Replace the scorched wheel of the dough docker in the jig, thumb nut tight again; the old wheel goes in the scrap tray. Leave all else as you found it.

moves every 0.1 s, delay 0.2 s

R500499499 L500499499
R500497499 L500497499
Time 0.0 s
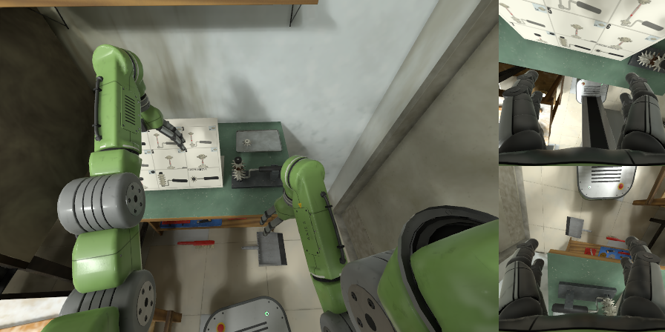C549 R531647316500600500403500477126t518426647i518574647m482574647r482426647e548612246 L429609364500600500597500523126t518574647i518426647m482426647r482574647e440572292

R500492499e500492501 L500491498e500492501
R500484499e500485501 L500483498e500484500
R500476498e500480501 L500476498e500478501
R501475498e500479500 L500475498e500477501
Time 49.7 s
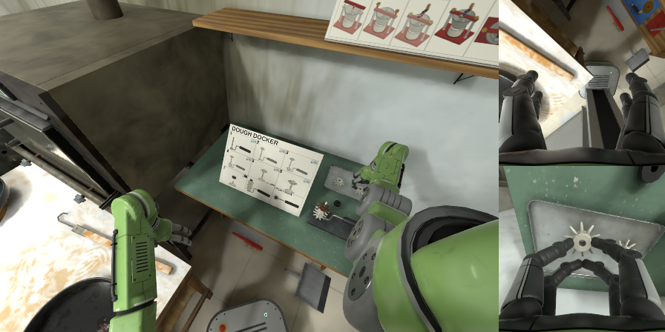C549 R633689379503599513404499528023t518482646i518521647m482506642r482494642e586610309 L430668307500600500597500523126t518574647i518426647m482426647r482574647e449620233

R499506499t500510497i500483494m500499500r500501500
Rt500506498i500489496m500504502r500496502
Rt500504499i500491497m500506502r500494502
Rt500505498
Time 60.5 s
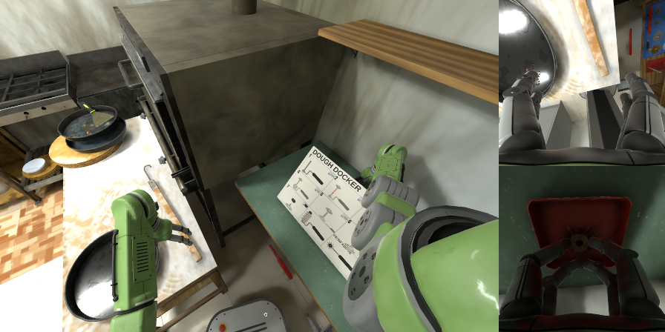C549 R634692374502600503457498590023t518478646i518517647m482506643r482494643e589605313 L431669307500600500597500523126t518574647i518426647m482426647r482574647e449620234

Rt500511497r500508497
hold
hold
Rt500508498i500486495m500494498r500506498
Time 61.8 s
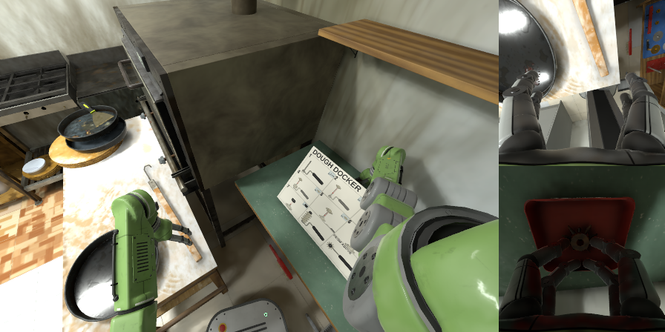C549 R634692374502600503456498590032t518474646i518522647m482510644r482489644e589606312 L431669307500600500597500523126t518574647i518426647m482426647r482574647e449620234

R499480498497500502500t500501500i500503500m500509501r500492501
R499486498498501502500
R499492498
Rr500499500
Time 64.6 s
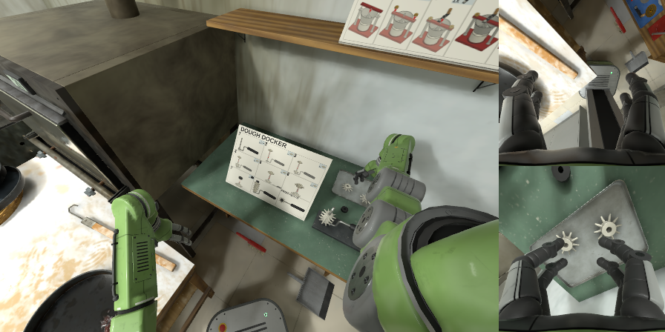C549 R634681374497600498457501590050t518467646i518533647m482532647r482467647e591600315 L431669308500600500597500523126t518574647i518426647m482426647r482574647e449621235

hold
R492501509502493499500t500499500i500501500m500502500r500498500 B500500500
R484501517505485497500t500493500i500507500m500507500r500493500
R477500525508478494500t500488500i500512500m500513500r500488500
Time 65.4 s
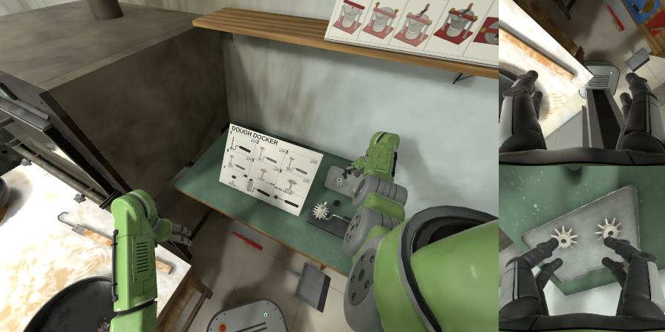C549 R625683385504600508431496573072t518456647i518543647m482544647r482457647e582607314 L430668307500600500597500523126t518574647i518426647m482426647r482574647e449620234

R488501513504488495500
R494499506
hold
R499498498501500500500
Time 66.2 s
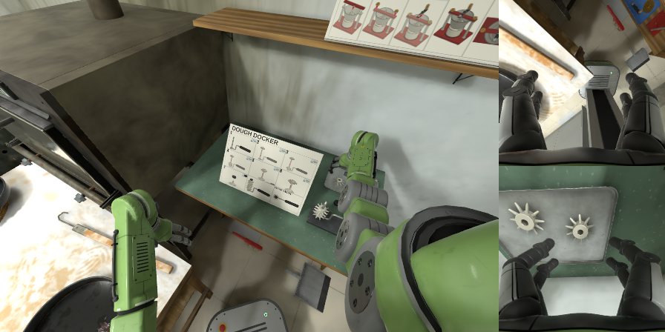C549 R616684395510598519412499548081t518452647i518548647m482548647r482452647e576612315 L431668307500600500597500523126t518574647i518426647m482426647r482574647e449620234

R500499499
R500499499
hold
hold
R500507499499499500500t500507500i500494500m500495500r500505500
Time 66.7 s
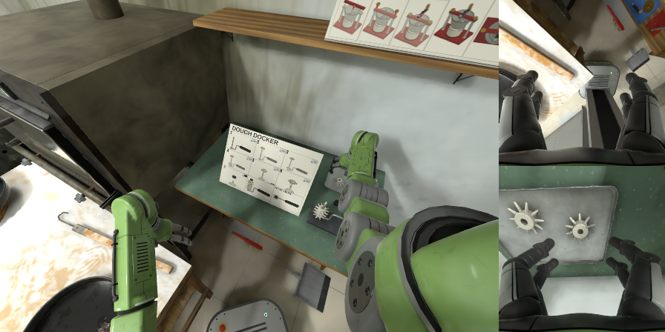C549 R616684396510598520412499548081t518452647i518548647m482548647r482452647e576611315 L431669307500600500597500523126t518574647i518426647m482426647r482574647e449620234

R500514499t500512500i500489500m500489500r500511500
R501516499t500512500i500488500m500488500r500512500
R500514499t500511500i500488500m500488500r500512500
R500510498500500500500t500511500i500488500m500488500r500512500
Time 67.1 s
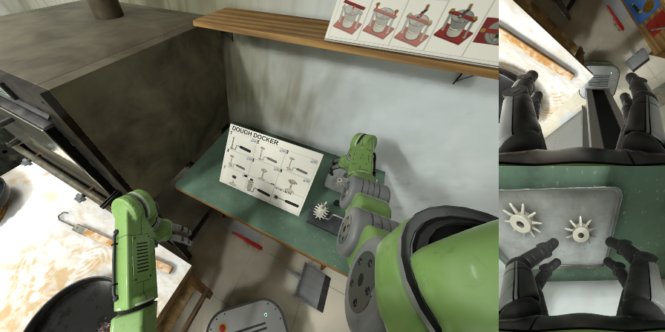C549 R617688396510598518412500548065t518460647i518541647m482541647r482458647e577610316 L431669307500600500597500523126t518574647i518426647m482426647r482574647e449620234

R499507498t500512500i500488500m500488500r500512500
Rt500512500i500488500m500488500r500512500
Rt500511500i500488500m500488500r500512500
Rt500504499i500494499m500494499r500506499
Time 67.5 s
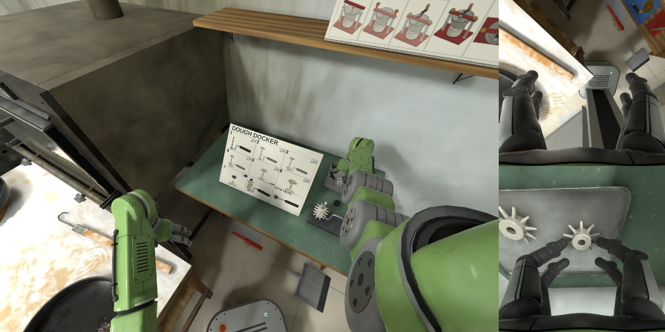C549 R617693396509598518412500548037t518475647i518527647m482527647r482472647e578607318 L431669307500600500597500523126t518574647i518426647m482426647r482574647e449620234

Rt500509497i500486496m500487496r500513496
Rt500514495i500479492m500483493r500517493
Rt500514495i500479492m500484494r500516494
Rt500515495i500478492m500489496r500511496
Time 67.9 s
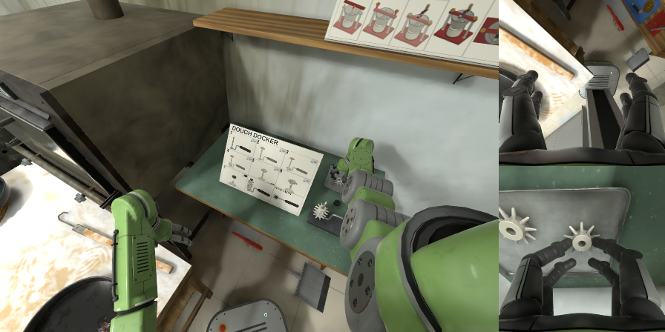C549 R617693396509598518412500548026t518480646i518522647m482514645r482485645e578607319 L431669307500600500597500523126t518574647i518426647m482426647r482574647e449620234

R499497498t500515495i500477492
R499489498
R498480497
R495471492500501500500
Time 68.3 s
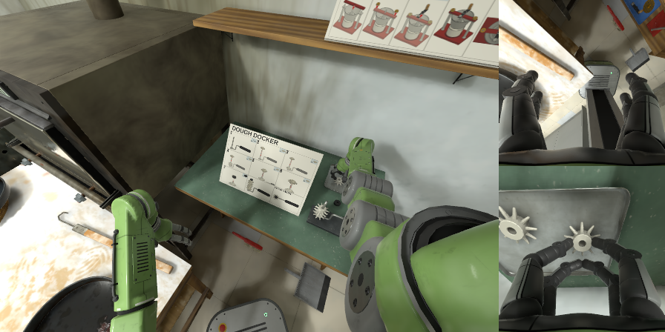C549 R617692395509598518412500548024t518481647i518521647m482506642r482494642e578607318 L431669307500600500597500523126t518574647i518426647m482426647r482574647e449620234

R490467483500503500500t500514495i500480492m500496498r500504498
R484466474500505500500t500513495i500481493m500497499r500502499
R480467468499507500500t500512496i500482494m500498500
R478467466499507500500i500483494m500499500r500501500
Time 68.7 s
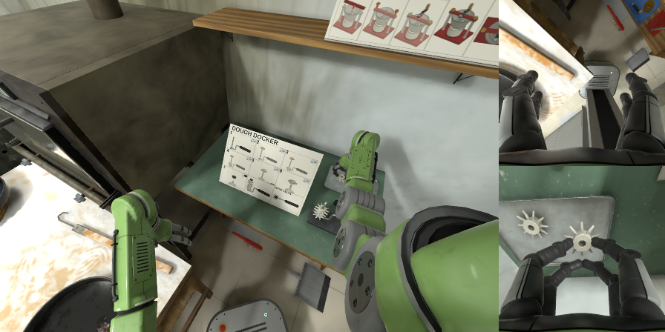C549 R614680391510598519414499550024t518481647i518521647m482506642r482494642e574615311 L431669307500600500597500523126t518574647i518426647m482426647r482574647e449620233

R478468467499507501500t500511496
R479468467499508501500i500484494m500499499r500501500
R479469467498508500500t500510497i500485495m500500499r500501500
R477472466498507500500m500501500r500499500
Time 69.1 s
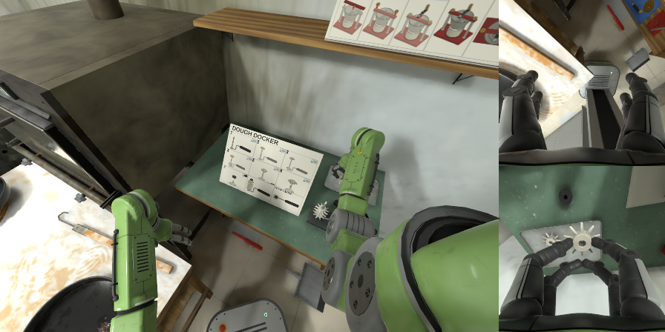C549 R605666377512598518419499559024t518481647i518521647m482507643r482493643e567623299 L431669308500600500597500523126t518574647i518426647m482426647r482574647e449620234

R475477466499507501500i500486495
R475484468499506501500
R475491472499505501500
R480496479499504500500
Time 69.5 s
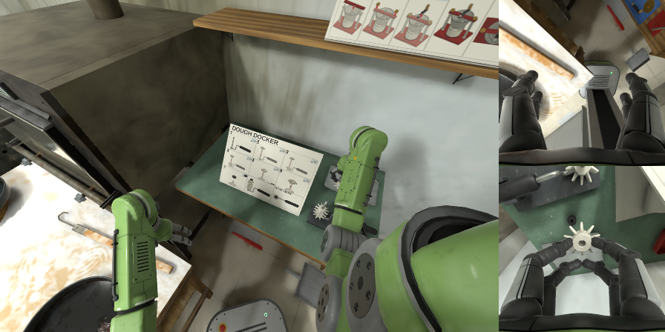C549 R595655363514598517426499568024t518481647i518521647m482508643r482492643e560625289 L431669308500600500597500523126t518574647i518426647m482426647r482574647e449621234

R487499486498503500500
R493501493
R498501497
hold
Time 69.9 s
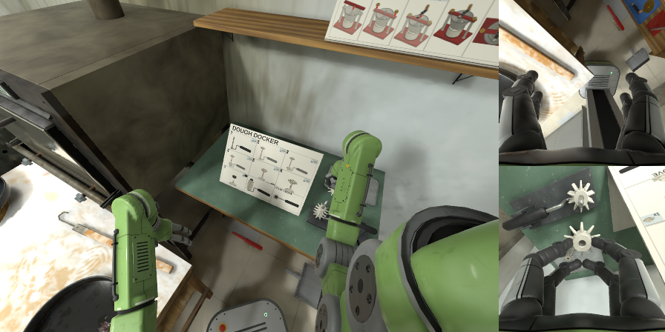C549 R588653355515598515430500571024t518481647i518521647m482508643r482492643e556627281 L431669308500600500597500523126t518574647i518426647m482426647r482574647e449621235

hold
hold
hold
R493501492498500503500
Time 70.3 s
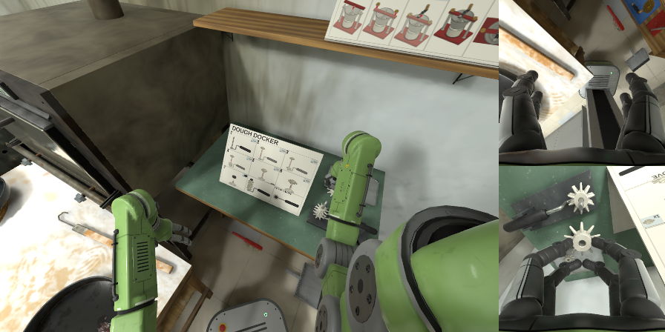C549 R588654355515598514430500571024t518481647i518521647m482508643r482492643e555627281 L431669308500600500597500523126t518574647i518426647m482426647r482574647e449621234

R487503486495501506500
R485504484494501507500
R487506485494500506500
R491508490496500504500
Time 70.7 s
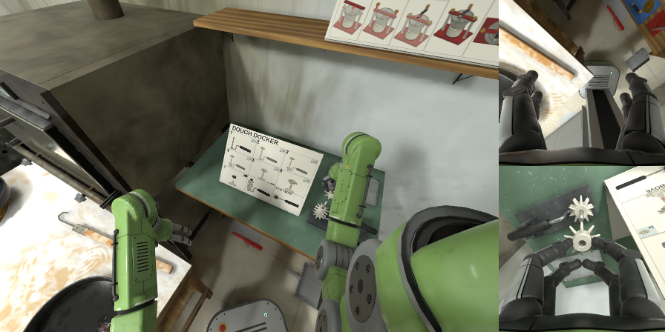C549 R584655351509599510431499572024t518481647i518521647m482508643r482492643e555626279 L431669308500600500597500523126t518574647i518426647m482426647r482574647e449621234

R496510496
R499511499
R500510499
R500510499
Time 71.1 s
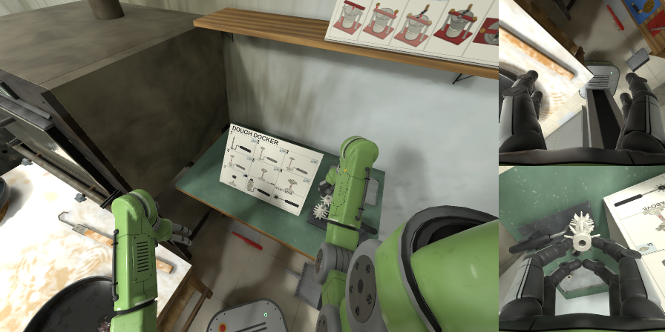C549 R581659348505600505431499572024t518481647i518521647m482508643r482492643e554625278 L431669308500600500597500523126t518574647i518426647m482426647r482574647e449621234

R500510499
R500511499
R500514499
R500516499
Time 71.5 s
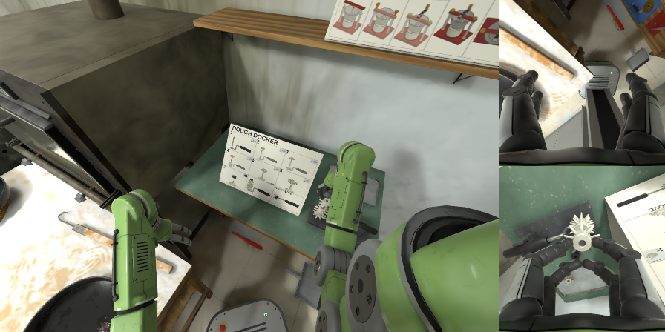C549 R581664348504600505431499572024t518481647i518521647m482508643r482492643e554628277 L431669308500600500597500523126t518574647i518426647m482426647r482574647e449621234

R500515499
R499512499
R499509498
hold
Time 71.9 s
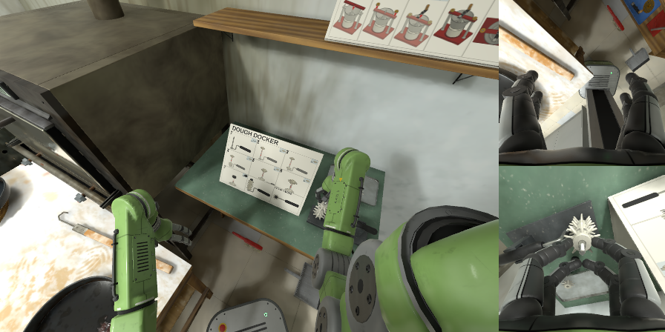C549 R581670348504600505431499572024t518481647i518521647m482508643r482492643e554632276 L431669308500600500597500523126t518574647i518426647m482426647r482574647e449621234

hold
R500500499
hold
Rt500507497i500490497
Rt500502499i500496499
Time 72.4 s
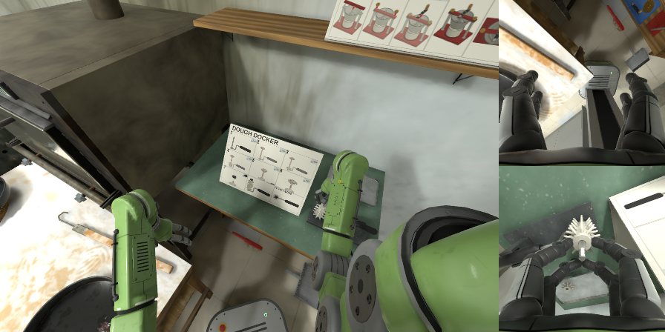C549 R581672348504600505431499572024t518481647i518521647m482508643r482492643e553633275 L431669308500600500597500523126t518574647i518426647m482426647r482574647e449621234

R499499499500499500500t500499500i500501500
Rt500499500i500501500m500502500r500498500
R500499499500500500500t500498500i500502500m500503500r500497500
Rt500498500i500503500m500504500r500496500
R500496499t500495500i500506500m500509502r500491502
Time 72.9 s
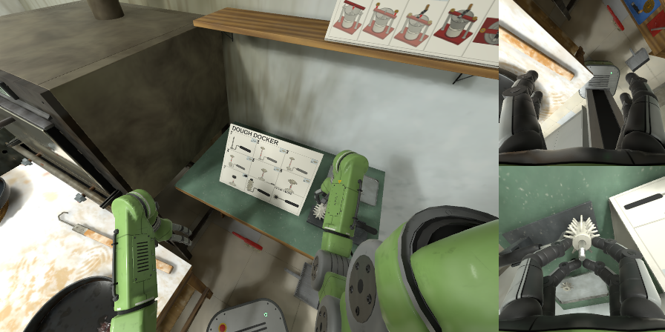C549 R581672348504600505430499571028t518479647i518522647m482508643r482491643e553633276 L431669308500600500597500523126t518574647i518426647m482426647r482574647e449621234

R499486499t500490500i500510500m500516503r500484503
R499475499t500487499i500514499m500522503r500479503
R500467499t500484499i500516499m500523502r500477502
R503466501t500483499i500517499m500523501r500478501
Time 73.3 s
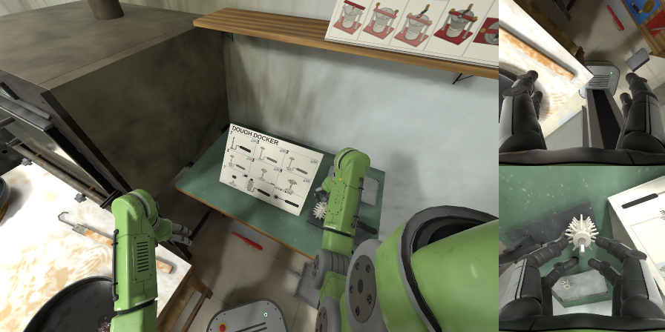C549 R581668348504600505430499572043t518471647i518530647m482520645r482479645e553632276 L431669308500600500597500523126t518574647i518426647m482426647r482574647e449621234

R516474508500497500500t500488500i500512500m500517501r500483501
R529485517501493500500i500506500m500510500r500490500
R538499523502490499500
R541510525502489499500m500502500
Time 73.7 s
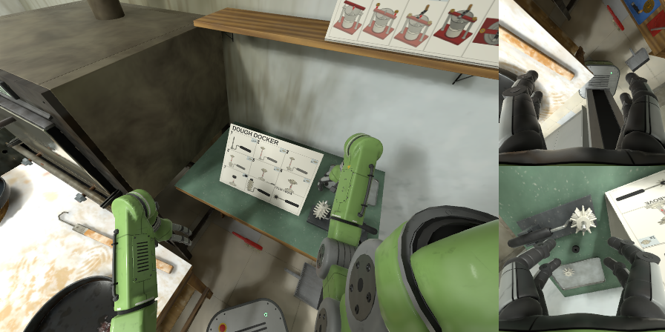C549 R586656351504600506428499569079t518453646i518548647m482546647r482454647e556625280 L431669308500600500597500523126t518574647i518426647m482426647r482574647e450621235

R541520525502489499500r500499500
R540525524503489499500
R538527522503489498500
R538527522504488498500
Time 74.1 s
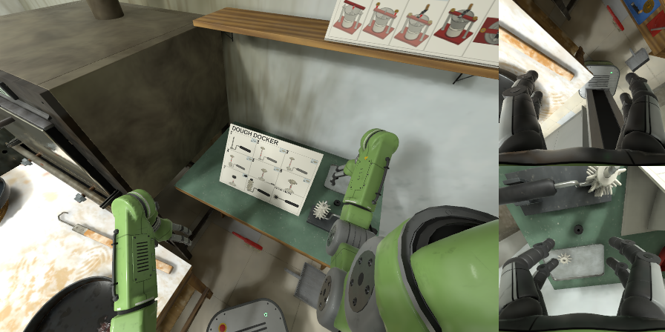C549 R603662362503600508417498556081t518452647i518548647m482549647r482452647e565623291 L431669308500600500597500523126t518574647i518426647m482426647r482574647e449621234

R538527523504488498500
R538527523504489497500
R535526522504490497500
R532524520503490498500e523475520
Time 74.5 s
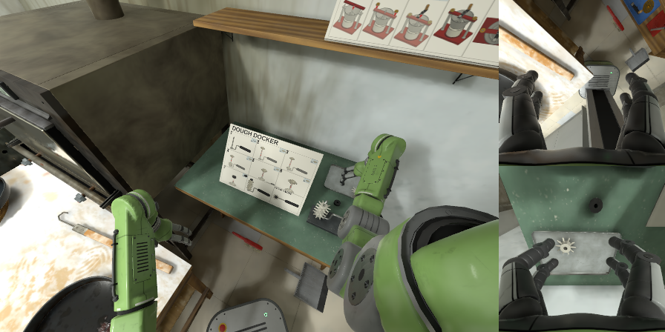C549 R620674372503599511409498541081t518452647i518548647m482549647r482452647e575621300 L431668308500600500597500523126t518574647i518426647m482426647r482574647e449621234

R524517514503493498500e519476516
R515510509503495498500
R506505503
R501500500
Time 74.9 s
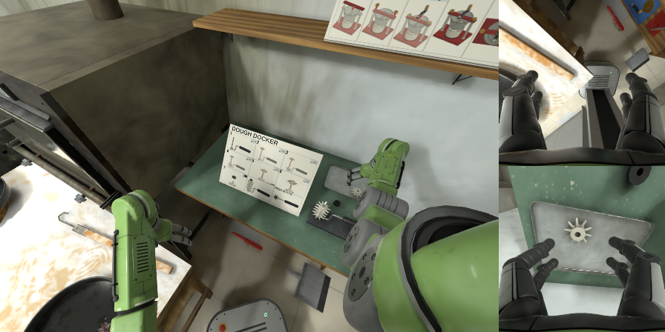C549 R632684379503599514404499529081t518452647i518548647m482549647r482452647e584612308 L431669307500600500597500523126t518574647i518426647m482426647r482574647e449621234

hold
hold
R500507499t500503500i500497500m500498500r500503500
R501515499t500508500i500492500m500492500r500508500
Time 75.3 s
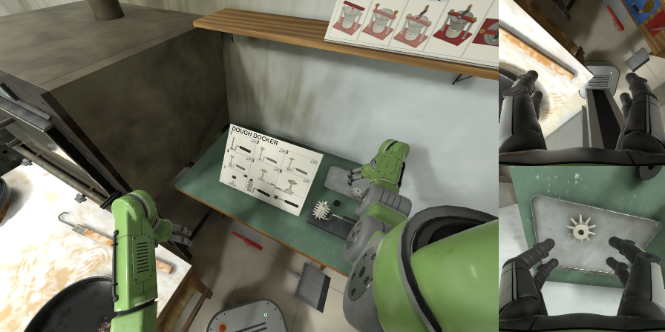C549 R633685381504599515404500527081t518452647i518548647m482549647r482452647e586610309 L431669307500600500597500523126t518574647i518426647m482426647r482574647e449621234

R500516499t500511500i500488500m500488500r500512500
R499514499t500510500i500488500m500488500r500512500
R499511498t500511500i500488500m500488500r500512500
R499507499t500511500i500488500m500488500r500512500
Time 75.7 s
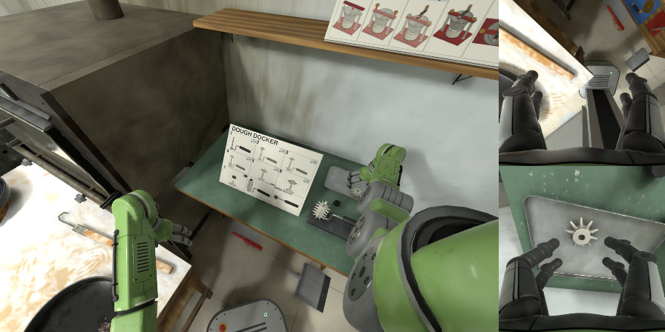C549 R634691381504599515404499528063t518461647i518539647m482540647r482460647e587609310 L431669307500600500597500523126t518574647i518426647m482426647r482574647e449621234

Rt500512500i500488500m500488500r500512500
Rt500512500i500488500m500487500r500512500
R499499498t500502499i500496499m500496499r500504499
Rt500508498i500488497m500488497r500512497
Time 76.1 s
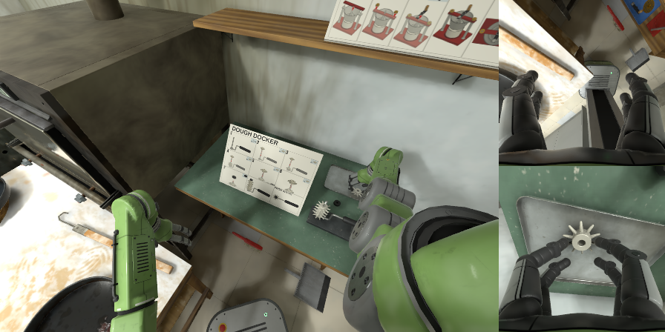C549 R634694381504599515404500528035t518475647i518525647m482526647r482474647e588607312 L431669307500600500597500523126t518574647i518426647m482426647r482574647e449621234

Rt500513495i500480493m500482493r500518493
Rt500515496i500479493m500480493r500520493
Rm500487495r500513495
R499497499t500514495i500480492m500494498r500506498
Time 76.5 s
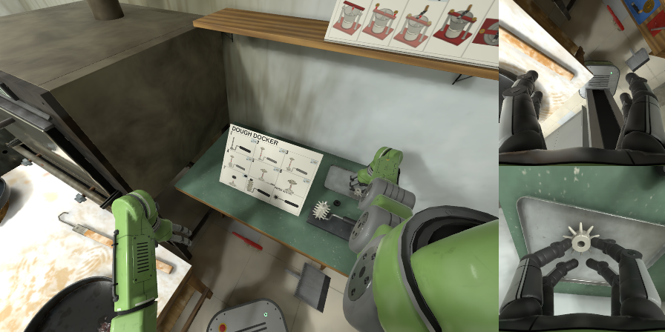C549 R634694381504599515404500528024t518480646i518520646m482510643r482490642e588607312 L431669307500600500597500523126t518574647i518426647m482426647r482574647e449621234

R499489499t500514495i500479492m500494498r500506498
R497479498500501499500
R491471493500504499500
R482467487500506500500
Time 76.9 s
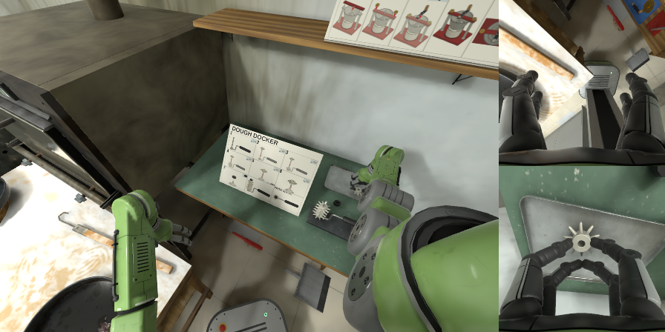C549 R634691381504599515404500528023t518481646i518519646m482506642r482494642e587608311 L431669307500600500597500523126t518574647i518426647m482426647r482574647e449621234

R473466482500509501500
R467467479500511501500
R465468478499512501500
R465469478499512501500
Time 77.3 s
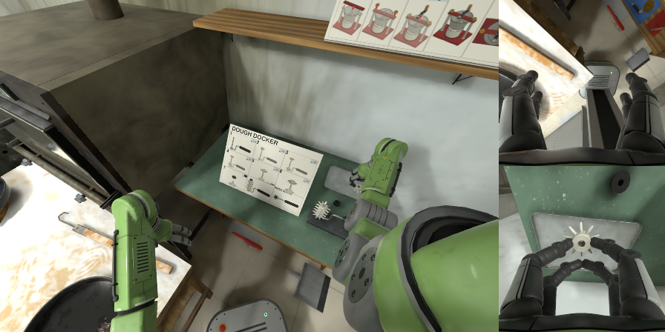C549 R625677375506599515408500538022t518481646i518519646m482506642r482494642e579618303 L431669307500600500597500523126t518574647i518426647m482426647r482574647e449621234

R465469478499512501500
R464470478499512501500
R463472478499512501500
R462476478499512501500
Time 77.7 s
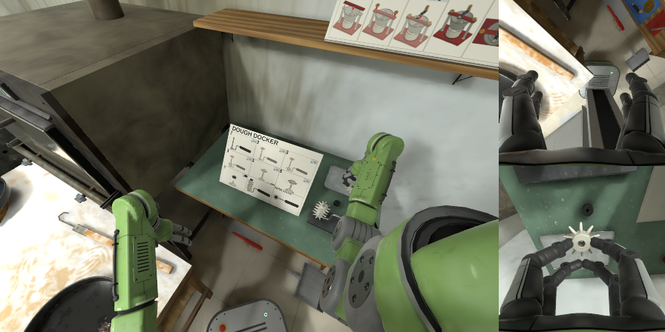C549 R610664366509599514416500554022t518481646i518519646m482506642r482494642e569624293 L431669308500600500597500523126t518574647i518426647m482426647r482574647e449621234

R463483481499511500500
R465490484499509500500
R472496488499507501500
R482499492499505501500
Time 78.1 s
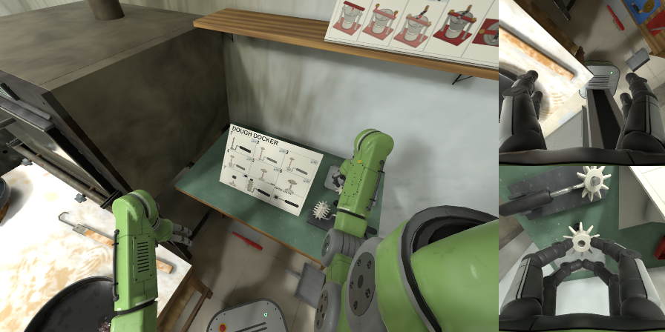C549 R595655358512598513426500568022t518481646i518519646m482506642r482494642e560625286 L431669308500600500597500523126t518574647i518426647m482426647r482574647e449621234

R491500496
hold
hold
hold
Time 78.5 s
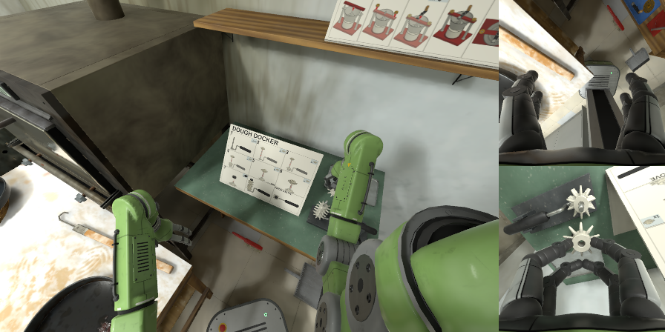C549 R588655355512599512430500572022t518481646i518519646m482506642r482494642e556626282 L431669308500600500597500523126t518574647i518426647m482426647r482574647e449621234

R494500493498500503500
R487501487496500505500
R485503484495500505500
R486505485495500505500
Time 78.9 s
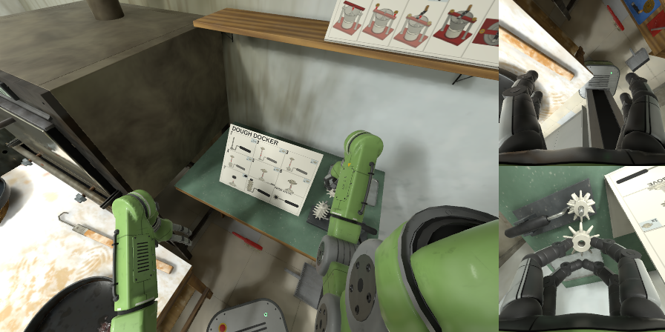C549 R586655353509599510431499572022t518481646i518519646m482506642r482494642e556625282 L431669308500600500597500523126t518574647i518426647m482426647r482574647e449621234

R491507491497500504500
R496509496
R499510498
R500510499
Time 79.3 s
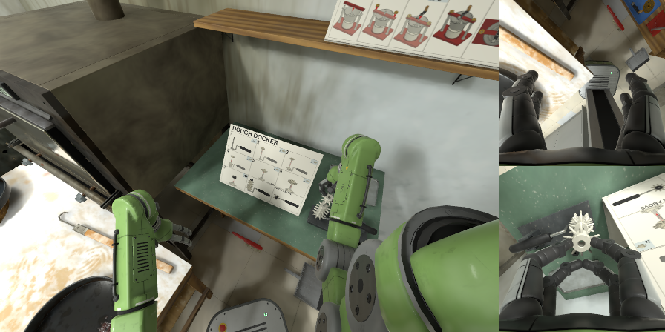C549 R581658349503600504431499572022t518481646i518519646m482506642r482494642e555624279 L431669308500600500597500523126t518574647i518426647m482426647r482574647e449621234

R500509499
R500509499
R499511499
R499512498
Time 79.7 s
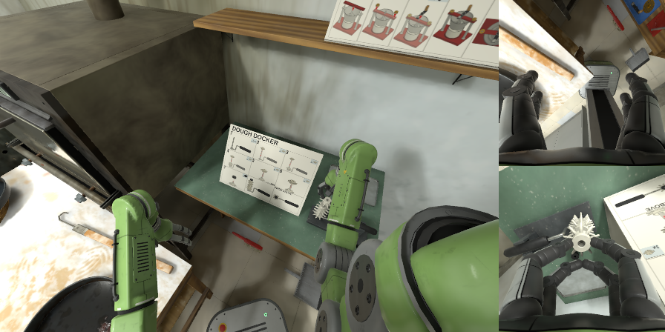C549 R581662348502600504431499572022t518481646i518519646m482506642r482494642e555627278 L431669308500600500597500523126t518574647i518426647m482426647r482574647e449621234

R500510499
R500507499
hold
Re499484496
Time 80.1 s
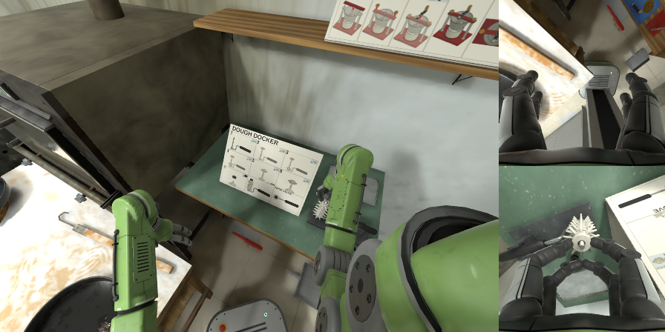C549 R581667348502600504431499572022t518481646i518519646m482506642r482494642e554630278 L431669308500600500597500523126t518574647i518426647m482426647r482574647e449621234

R500500499
hold
R500499499
Rt500511497i500484494m500495498r500505498
